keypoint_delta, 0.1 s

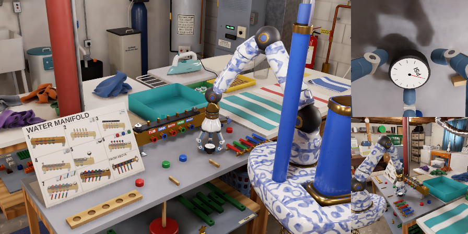R 171 824 1486, 0 100 0, -12 -1 -99, 61, tips 0 -39 147, 34 19 147, -33 19 146. Base. Camera 856, 1 41 91, 100 -2 0

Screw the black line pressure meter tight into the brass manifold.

R500500500499500496500501505t500502500i498499500m502499500 B500500500
